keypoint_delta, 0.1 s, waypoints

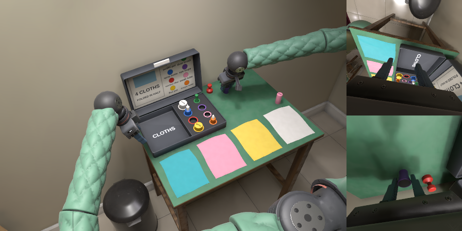R 176 924 1018, -14 94 31, -91 0 -41, 33. L -199 804 654, 31 94 14, -41 0 91, 59. Camera 959, -7 73 68, 100 9 0

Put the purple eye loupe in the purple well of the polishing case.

R500486500496500498504500501 L500500500500500500500500500
